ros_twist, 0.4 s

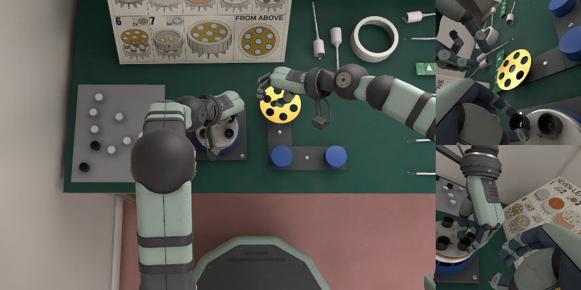R 534 19 131, -16 33 -93, 56 81 19, 17, tips 12 25 104, 20 55 105, 5 55 105, -9 34 55. L 509 103 73, 0 0 -100, -57 82 0, 9, tips 12 -24 104, 13 -55 105, 5 -37 57, -8 -35 51. Base. Camera 202 140 1106, 23 -1 -97, -1 -100 1

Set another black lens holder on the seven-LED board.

right_twist: {linear: {x: 0.000, y: 0.000, z: 0.000}, angular: {x: 0.00, y: 0.00, z: 0.00}}
right_gripper: {position: 0.018}
right_thumb: {thumb_x: 0.000, thumb_y: 0.000, thumb_z: 0.000}
right_index: {index_x: 0.000, index_y: 0.000, index_z: 0.000}
right_middle: {middle_x: 0.000, middle_y: 0.000, middle_z: 0.000}
right_ring: {ring_x: 0.000, ring_y: 0.000, ring_z: 0.000}
left_twist: {linear: {x: -0.002, y: 0.003, z: -0.013}, angular: {x: 0.00, y: 0.00, z: 0.00}}
left_gripper: {position: 0.000}
left_thumb: {thumb_x: 0.000, thumb_y: 0.000, thumb_z: 0.000}
left_index: {index_x: 0.000, index_y: 0.000, index_z: 0.000}
left_middle: {middle_x: 0.000, middle_y: 0.000, middle_z: 0.000}
left_ring: {ring_x: 0.000, ring_y: 0.000, ring_z: 0.000}
cmd_vel: {linear: {x: 0.000, y: 0.000}, angular: {z: 0.000}}
